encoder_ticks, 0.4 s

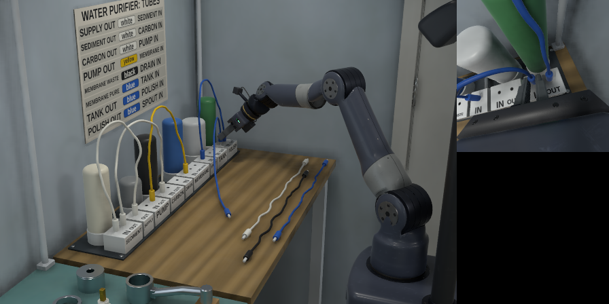R joints 34 46 55 36 44 -52, 690 -315 883, 72 0 -69, 0 -100 -1, 14. Torso joints 300. Base. Camera -53 1498 1526, 35 -87 -34, -93 -37 0
2434,2571,2671,2452,2552,1461,14,300,0,0,2048

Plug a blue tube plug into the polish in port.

2433,2586,2684,2463,2535,1445,0,300,0,0,2048
